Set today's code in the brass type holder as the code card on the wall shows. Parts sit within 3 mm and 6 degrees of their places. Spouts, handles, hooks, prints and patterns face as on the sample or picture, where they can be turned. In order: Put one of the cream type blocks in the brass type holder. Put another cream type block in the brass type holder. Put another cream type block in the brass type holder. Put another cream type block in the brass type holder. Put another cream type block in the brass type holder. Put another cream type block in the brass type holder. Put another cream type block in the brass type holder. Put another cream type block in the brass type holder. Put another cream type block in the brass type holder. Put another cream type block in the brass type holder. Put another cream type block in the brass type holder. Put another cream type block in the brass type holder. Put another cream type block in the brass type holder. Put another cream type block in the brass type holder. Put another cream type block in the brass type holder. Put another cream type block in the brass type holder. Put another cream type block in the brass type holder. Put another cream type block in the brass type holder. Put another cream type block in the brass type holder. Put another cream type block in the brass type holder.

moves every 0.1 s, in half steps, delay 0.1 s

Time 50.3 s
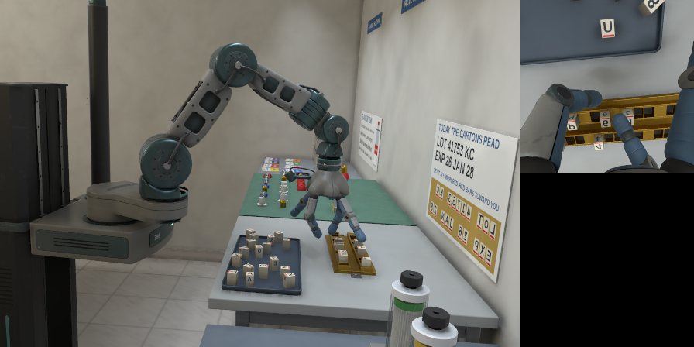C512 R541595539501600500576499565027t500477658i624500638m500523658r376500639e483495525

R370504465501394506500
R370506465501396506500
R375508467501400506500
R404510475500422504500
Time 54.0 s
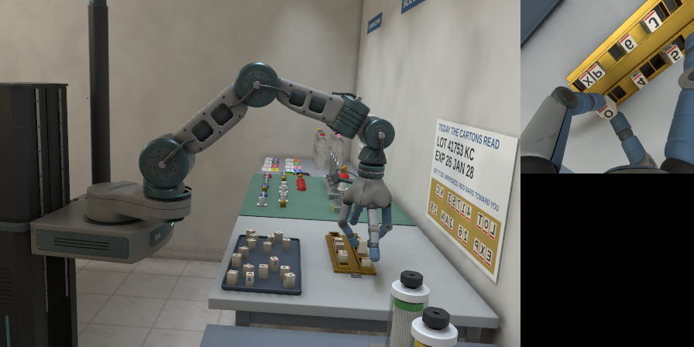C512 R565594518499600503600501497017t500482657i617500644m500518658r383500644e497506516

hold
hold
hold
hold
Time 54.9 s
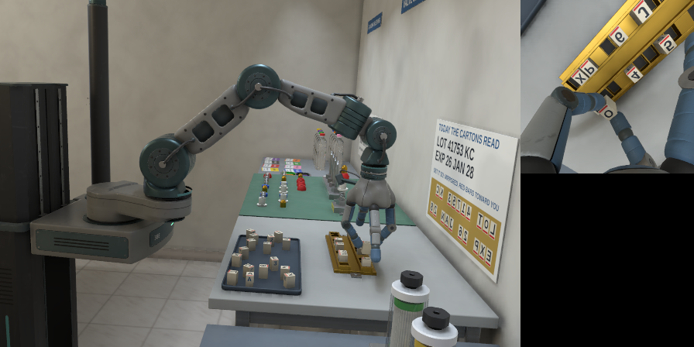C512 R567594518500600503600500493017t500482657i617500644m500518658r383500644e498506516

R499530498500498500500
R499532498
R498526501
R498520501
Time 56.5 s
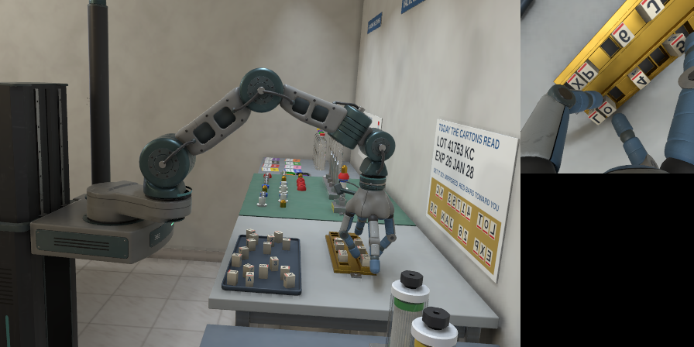C512 R566599518501600503600500494025t500478658i617500644m500522658r383500644e499508516

R453476504498490501500i505500496r495500496
R420490507498484501500i504500496r496500496
R393496510498478501500i503500497r497500497e419450487
R380498512498474501500i502500498
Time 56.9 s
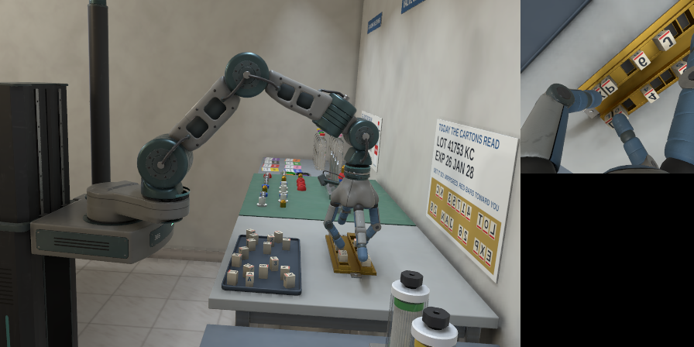C512 R554595519500600502600500503027t500477658i622500640m500523658r378500640e491500516

R380500512498474501500
R381502513499474503500i501500499
R379502514499474503500
R380502512501474502500
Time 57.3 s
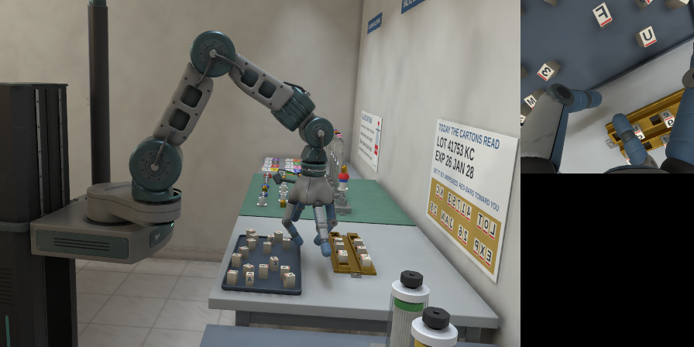C512 R532595522500600501598499520027t500477658i623500638m500523658r376500639e472490514

R380504512500474500500
R380506512498474501500
R385508512499476503500e418488475
R412510509499482503500e442496474
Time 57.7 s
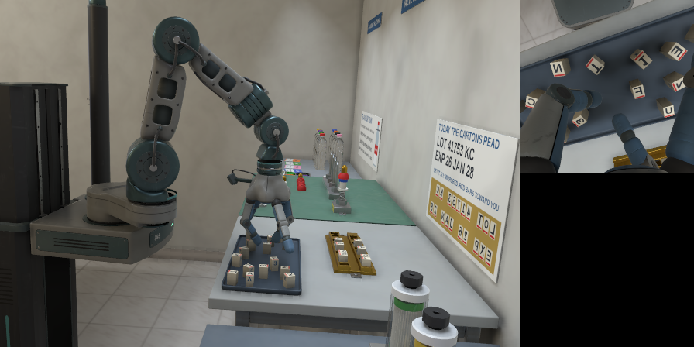C512 R504596525501600500592499540027t500477658i624500638m500523658r376500639e452485511

R444510504499488503500e468498481
R475506504
R492502502
hold
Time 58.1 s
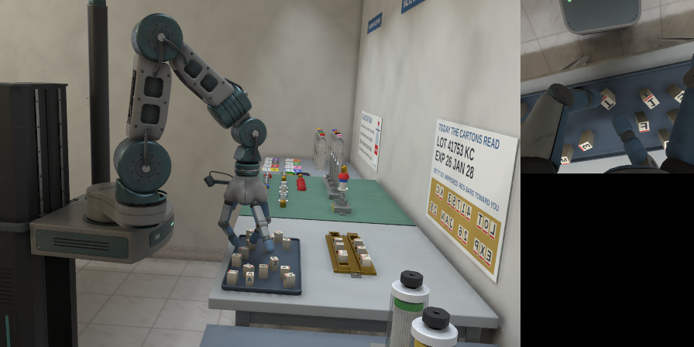C512 R493598526500600500588500547027t500477658i624500638m500523658r376500639e443484507

R500500500
hold
R501506502
R500518500500498500500
R500526500
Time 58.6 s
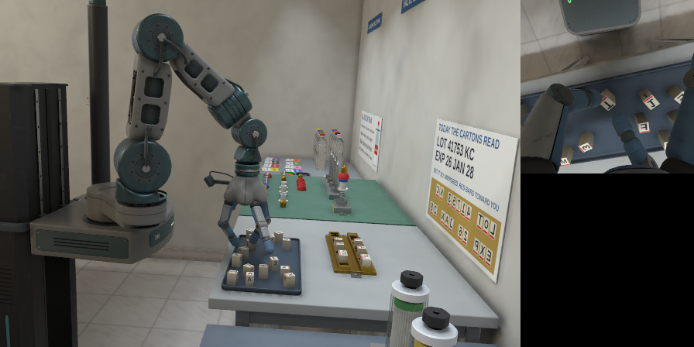C512 R493598526500600500588500547027t500477658i624500638m500523658r376500639e444484507

R500526500
R500518500t500505500m500494500
R500510500e505506497
Rt500505500m500494500e499506494
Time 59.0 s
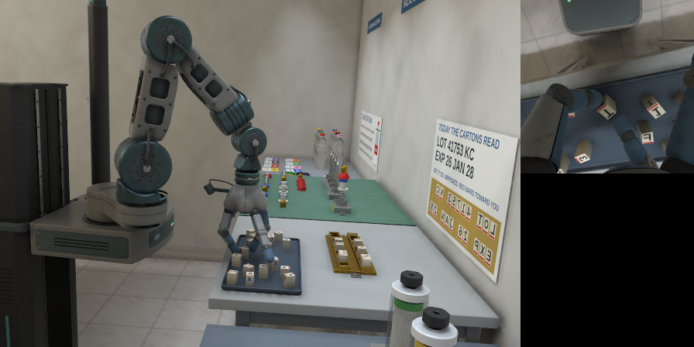C512 R493603526500600500588500548025t500478658i624500638m500522658r376500639e448485509

Rt500506500m500494500
R500494500t500502499i499500501m500496498
R503482501i498500502r502500501
R500466500i497500503r502500502
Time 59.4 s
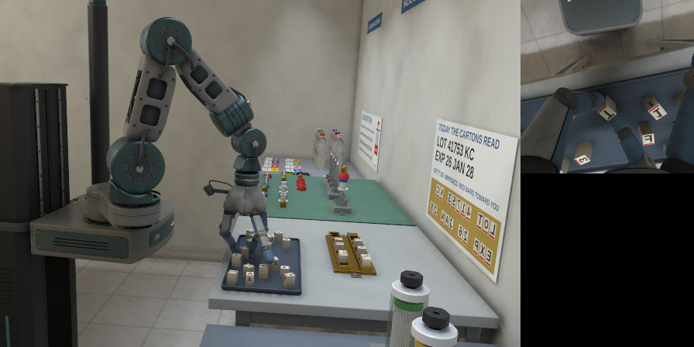C512 R493603526500600500588500548017t500482659i624500638m500518659r376500639e447485508

R500450500i496500503r503500503
R512450501500502500500i496500504r505500504
R533462499500506500500i496500503r503500503
R564478499500514500500
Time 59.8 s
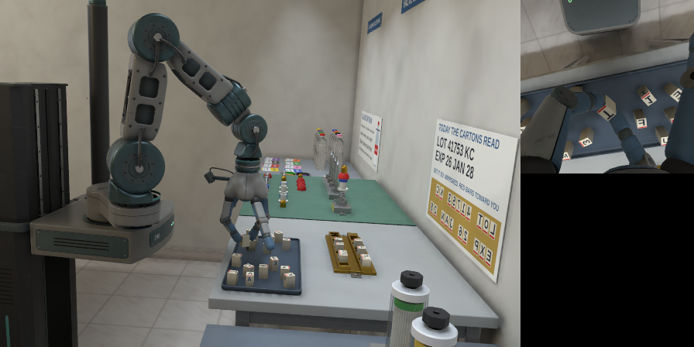C512 R494594526500600500588500547017t500481658i620500641m500517658r380500641e441484505

R595490497500522500500i498500502r502500501
R615498497500526500500r500500499
R622502496500526500500
R622504496500526500500i500500499m500498499r501500501
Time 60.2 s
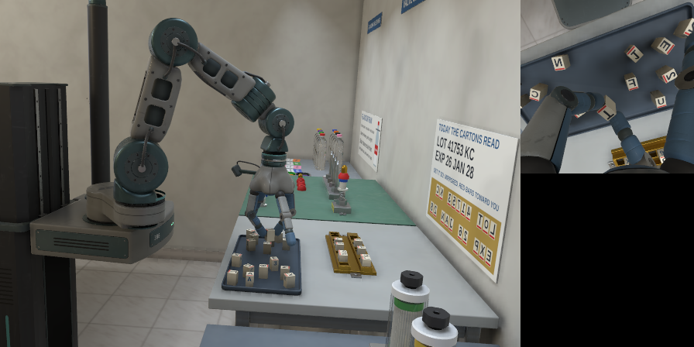C512 R512591525500600500594500535017t500481658i618500644m500517658r383500644e454486509

R621504495499526498500i503500498r501500501
R622504496499526498500
R620504497499528498500
R620506497499528498500
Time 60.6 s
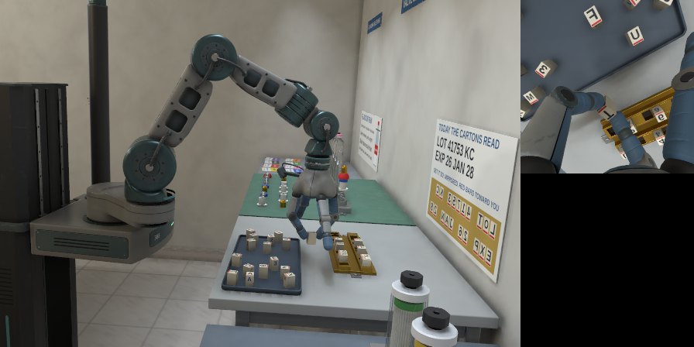C512 R537592524499600500599501516018t500482658i619500643m500518658r383500644e475493514

R622508496499526498500
R604510497501522497500
R573512499500516496500
R540508500498510496500
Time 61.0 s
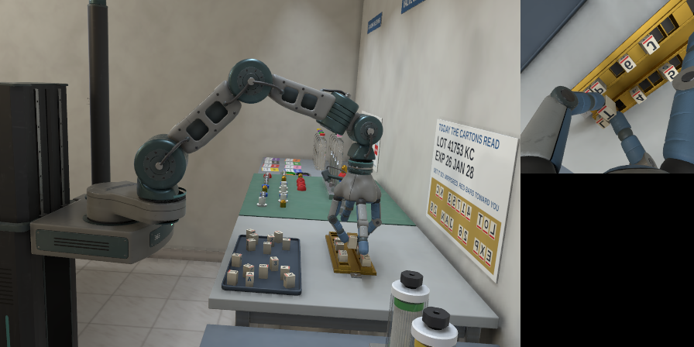C512 R561593523498600501600502498018t500482658i620500642m500518658r383500644e494505518

R516502501
hold
hold
R500500500
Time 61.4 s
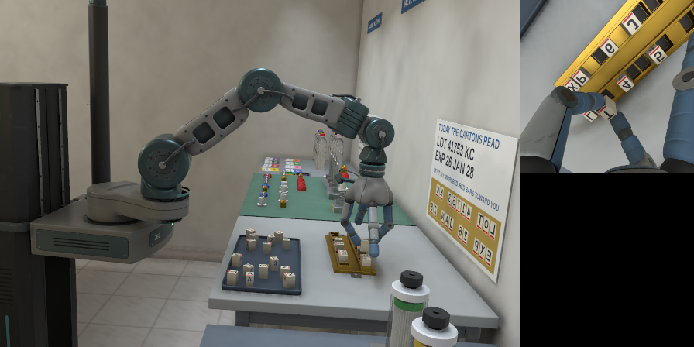C512 R567594523500600500600500493018t500482658i620500642m500518658r383500644e498508519

hold
R501508502
R502522499500498500500e504516494
R502532499e506518495
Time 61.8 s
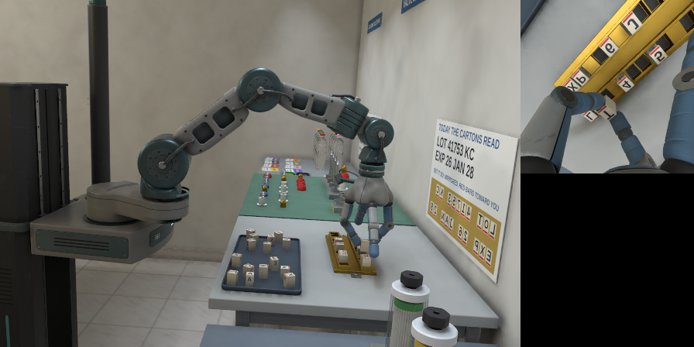C512 R567595523500600500600500493018t500482658i620500642m500518658r383500644e498508519

R500530500
R499524503
R499520503
R500512500
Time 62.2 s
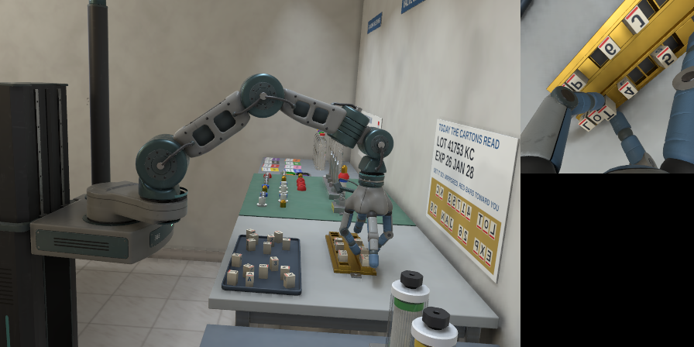C512 R567601523500600500600500494018t500482658i620500642m500518658r383500644e499511518

hold
R500500500
hold
hold
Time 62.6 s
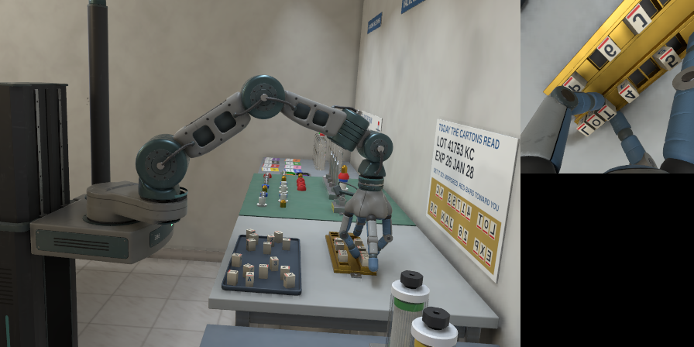C512 R567602523500600500600500494018t500482658i620500642m500518658r383500644e500511518

Rm500499499
R500498500t500501500m500501500
Rt500498500m500502500
R500494500t500495500m500504500
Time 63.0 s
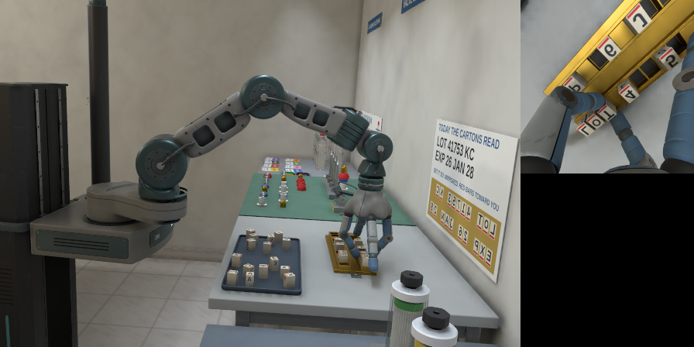C512 R567602523500600500600500494018t500482658i620500642m500518658r383500644e500511518

R500478500
R496460497i501500499m500503500r498500499
R482462487500496500500i503500498r496500497
R463476472500490500500i503500497r495500496
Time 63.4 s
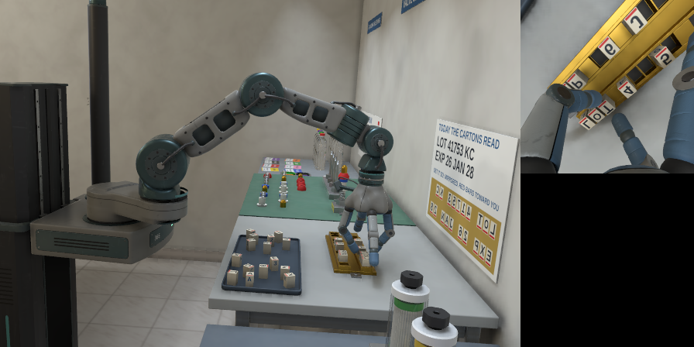C512 R567598523500600500600500494026t500477658i620500642m500522658r382500644e498510518

R437490451500484500500i503500497r496500496
R416496437498478501500r497500497
R404498430498476501500r498500498
R404500430498476501500i501500499
